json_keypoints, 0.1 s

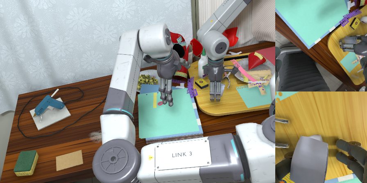R 461 -221 50, 0 0 -100, -40 92 0, 49, tips 0 -34 145, 12 33 147, -12 33 146. L 488 13 258, 0 -37 -93, 0 -93 37, 126, tips 0 75 145, 12 -74 147, -12 -74 147. Camera 24 723 917, 53 -58 -62, -80 -58 -14
{"right": {"points": [460.5, -220.6, 169.6, 474.4, -252.5, 49.7, 446.7, -188.9, 49.6], "thumb": [0.0, -33.8, 145.4], "index": [11.5, 32.6, 146.7], "middle": [-11.5, 32.6, 146.3]}, "left": {"points": [488.6, 57.1, 368.9, 488.4, -55.3, 284.7, 488.4, 80.3, 230.4], "thumb": [0.0, 75.1, 145.4], "index": [11.5, -74.1, 146.5], "middle": [-11.5, -74.1, 146.5]}}

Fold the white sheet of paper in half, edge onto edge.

{"right": {"points": [459.2, -217.5, 169.1, 474.5, -252.9, 49.1, 443.8, -182.4, 49.1], "thumb": [0.0, -38.6, 145.4], "index": [11.5, 37.4, 146.7], "middle": [-11.5, 37.8, 146.3]}, "left": {"points": [488.5, 57.2, 368.9, 488.3, -55.3, 284.7, 488.3, 80.4, 230.4]}}
